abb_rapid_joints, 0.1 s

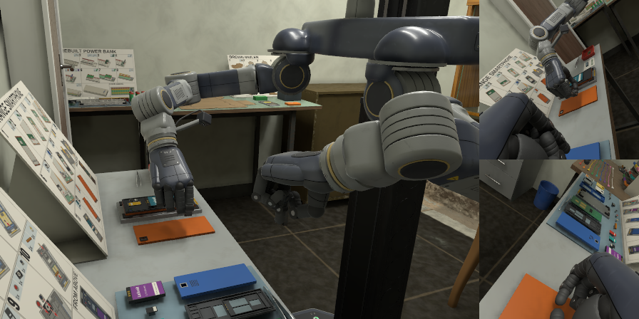R joints 21 80 -89 82 105 -61 -35, 443 53 33, -10 0 -99, -1 100 0, 0, tips 18 34 107, 19 54 108, 6 43 74, -10 40 66, -21 39 60. L joints 94 69 -69 98 124 -89 -62, 367 314 138, 12 -32 -94, -33 88 -34, 0, tips 21 -44 80, 17 -48 124, 6 -44 75, -10 -40 66, -22 -39 60. Torso joints 467. Base. Camera 611 757 380, -36 -88 -30, -93 36 3
T_ROB_R: MoveAbsJ [20.8,80.3,-88.7,81.7,105.5,-60.9,-34.7], vmax, fine, tool0;
T_ROB_R: g_MoveTo 0.0;
T_ROB_R: Set_thumb [17.6,33.9,106.8];
T_ROB_R: Set_index [18.9,53.6,108.4];
T_ROB_R: Set_middle [6.3,43.4,74.1];
T_ROB_R: Set_ring [-9.7,40.1,66.3];
T_ROB_R: Set_little [-21.2,39.3,59.5];
T_ROB_L: MoveAbsJ [94.2,69.3,-68.9,98.5,124.2,-88.9,-62.2], vmax, fine, tool0;
T_ROB_L: g_MoveTo 0.0;
T_ROB_L: Set_thumb [21.3,-43.9,80.5];
T_ROB_L: Set_index [17.2,-47.6,124.4];
T_ROB_L: Set_middle [6.0,-43.5,74.7];
T_ROB_L: Set_ring [-10.2,-40.2,66.0];
T_ROB_L: Set_little [-22.3,-38.7,59.9];
Set_torso [466.6];
Set_base [0.0,0.0,0.0];

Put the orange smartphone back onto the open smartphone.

T_ROB_R: Set_thumb [17.6,34.4,105.8];
T_ROB_R: Set_index [18.9,56.3,107.9];
T_ROB_R: Set_middle [6.2,43.7,73.9];
T_ROB_R: Set_ring [-9.7,40.1,66.4];
T_ROB_R: Set_little [-21.0,39.3,59.6];
T_ROB_L: Set_thumb [21.3,-44.0,80.5];
T_ROB_L: Set_index [16.7,-47.7,124.4];
T_ROB_L: Set_middle [6.0,-43.5,74.6];
T_ROB_L: Set_ring [-10.3,-39.5,66.5];
T_ROB_L: Set_little [-22.6,-38.1,60.4];
